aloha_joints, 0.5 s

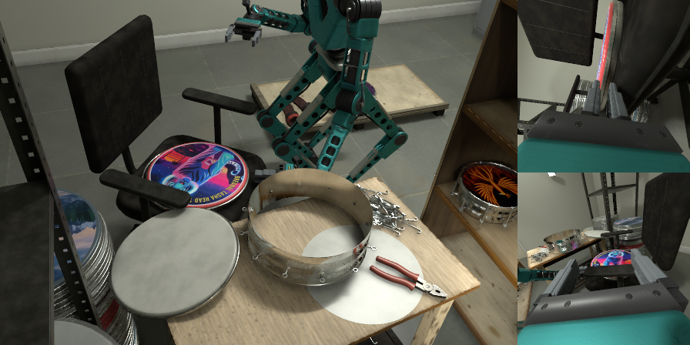R joints -15 16 -3 129 -100 51 -57, 378 -72 779, 53 84 -7, 85 -53 2, 94. L joints 4 14 28 35 124 -69 -48, 434 356 472, 93 -37 -2, -2 1 -100, 16. Torso joints 19. Camera 852 1585 1628, -24 -71 -66, -95 30 3
[0.077, 0.238, 0.482, 0.602, 2.169, -1.197, -0.832, 0.17, -0.258, 0.275, -0.055, 2.260, -1.750, 0.888, -1.003, 1.00, 0.019]

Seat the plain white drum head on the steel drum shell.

[-0.196, 0.178, 0.435, 1.238, 2.062, -0.789, -0.450, 0.20, -0.258, 0.275, -0.055, 2.259, -1.750, 0.888, -1.004, 1.00, 0.019]
